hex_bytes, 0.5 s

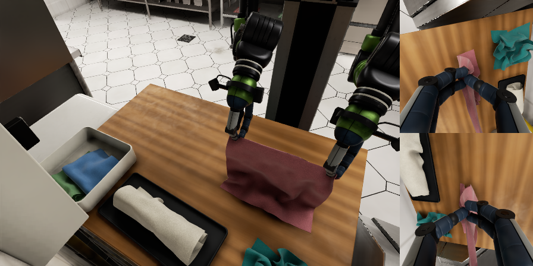R 58 433 400, -10 97 -22, 49 24 84, 0, tips 0 -6 141, 12 6 143, -12 6 144. L 248 436 287, -13 97 -20, -72 -23 -65, 0, tips 0 5 142, 12 -6 144, -12 -6 144. Base. Camera 600, -5 72 69, 100 7 0

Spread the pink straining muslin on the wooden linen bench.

804AAF9967237F87ACFFF80080080080080080080080080074356F98B8DD7BE7C3FFF800800800800800800800800800800800800
